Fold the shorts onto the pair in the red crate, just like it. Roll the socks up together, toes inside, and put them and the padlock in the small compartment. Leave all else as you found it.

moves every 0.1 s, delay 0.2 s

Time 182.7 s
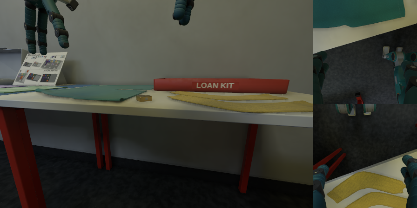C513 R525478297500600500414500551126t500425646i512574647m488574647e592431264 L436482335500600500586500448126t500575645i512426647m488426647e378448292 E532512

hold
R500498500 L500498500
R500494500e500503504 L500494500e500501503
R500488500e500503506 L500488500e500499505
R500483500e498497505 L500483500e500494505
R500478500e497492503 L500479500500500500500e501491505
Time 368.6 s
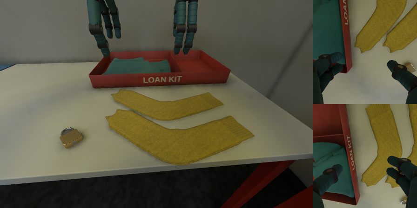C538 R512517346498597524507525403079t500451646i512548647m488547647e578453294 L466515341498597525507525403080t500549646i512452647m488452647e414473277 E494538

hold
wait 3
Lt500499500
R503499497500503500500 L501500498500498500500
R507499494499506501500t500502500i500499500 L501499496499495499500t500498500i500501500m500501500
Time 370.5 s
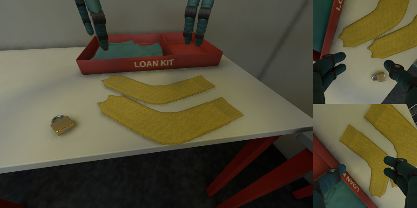C542 R524520332502599513459513410068t500457646i512541647m488542646e591452293 L466520330495599513554514417068t500543646i512458647m488458647e414478274 E492542

R513511488496516502500t500504500i500497500m500497500 L504513492497487498500t500496500i500503500m500503500
R512511489497515502500t500502500i500498500 L504513492497487498500t500497500m500502500
R512511489497515502500t500505500i500496500m500496500 L503513492497487498500t500495500i500504500m500504500
R511512489496515502500t500501500i500498500m500498500 L503514492497487498500t500499500i500502500m500502500
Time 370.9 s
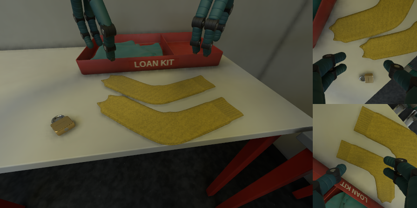C542 R530524326502600508438507422065t500458645i512540646m488541647e596453291 L467526327496600508570508429065t500542646i512459647m488459647e415482274 E492542

R510513489496515501500t500504500i500497500m500497500 L503514492497487498500t500496500i500503500m500503500
R510514490497515501500t500501500i500500501m500499500 L503514492497487498500t500499500i500501500m500501500
R510516490498512501500t500504500i500497500m500497500 L503516492498492499500t500496500i500503500m500503500
R509518490499509501500t500501500i500499500m500499500 L504517493t500499500i500501500m500501500e498507497
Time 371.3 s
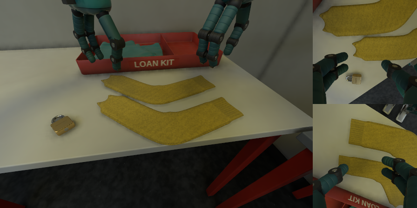C542 R535529321501600502422502438059t500462645i512537646m488538647e601456289 L469532323498600503583503444058t500538646i512463647m488462647e416487273 E492542

R508523491500507501500t500504500i500497500m500497500 L504519493t500496500i500503500m500503500
R508527492500507501500t500501500e506509497 L503520493t500499500i500501500m500501500
R507527493499507500500t500504500i500497500m500497500 L503521493t500496499i500503499m500503499
R506524493499506500500t500501500i500499500m500499500 L502519493t500499500i500501500m500501500
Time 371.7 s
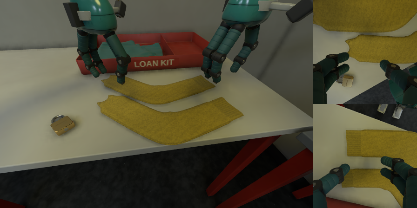C542 R539537317499600500413500451054t500465645i512536647m488536647e605459287 L470539320499600501587502450054t500535646i512464647m488464647e415491272 E492542

R504519495500504501500t500499500i500499500m500499500 L502514495t500501500i500501500m500501500
R503514497500503501500t500499500 L502510497
R502508499 L501506498t500501500m500501500
R501503499
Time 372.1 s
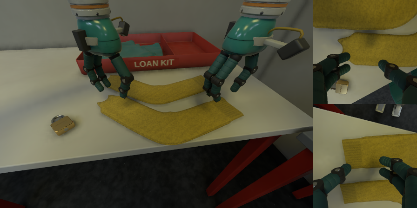C542 R541548314499600500409499459050t500467646i512534647m488534647e607464287 L471547317498600501587502450050t500533645i512466647m488466646e415495270 E492542

L500500500
hold
hold
hold
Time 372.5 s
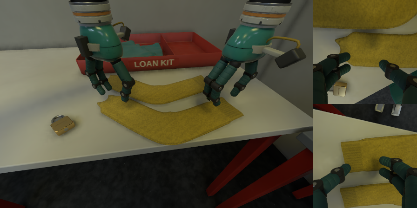C542 R542550313498600499408498460050t500466646i512533647m488533647e607465286 L471549317498600501587502450050t500534645i512466647m488467646e415496270 E492542

R500499501
R500497501 L500498501
hold
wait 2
R500503500 L500503500
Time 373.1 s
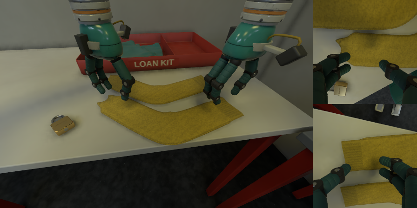C542 R542549314498600500408498460050t500466646i512533647m488533647e607464286 L471548317498600501587502450050t500534645i512466647m488467646e415496270 E492542

R500506500 L500506500
R500509500 L500509500
R499511500 L500511500
R499514500 L500514500
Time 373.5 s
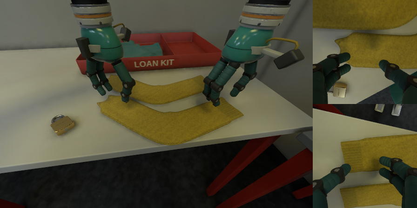C542 R542551314498600499408498460050t500466646i512533647m488533647e607465286 L471550317498600501587502450050t500534645i512466647m488467646e416496270 E492542

R500515500 L500515501
R500514500 L499514501
R500512500 L500512500
R500510500 L500510499
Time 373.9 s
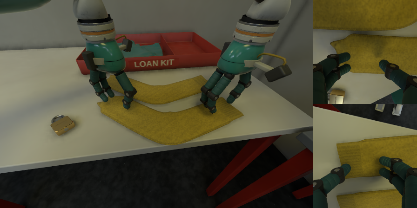C542 R542557314499600499408498460050t500466646i512533647m488533647e606468287 L471556317498600501587502450050t500534645i512466647m488467646e416499269 E492542

R500507500 L500507500
hold
L500501500
hold
